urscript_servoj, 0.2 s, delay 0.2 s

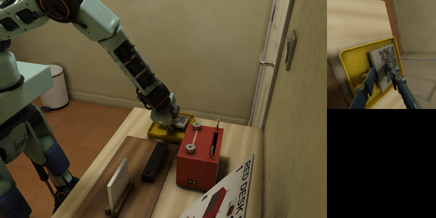R joints 13 62 28 99 39 26 -34, 515 255 44, 0 64 -76, 0 76 64, 35. Torso joints 427. Base. Camera 745 -616 660, -24 81 -53, 96 29 0
servoj([0.2222, 1.0840, 0.4859, 1.7357, 0.6748, 0.4481, -0.6012])
rq_move(190)
set_torso([0.427])
set_base([0.000, 0.000, 0.0000])

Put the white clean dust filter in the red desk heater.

servoj([0.2345, 1.0731, 0.4836, 1.7446, 0.6712, 0.4566, -0.6042])
set_base([0.000, 0.000, 0.0001])
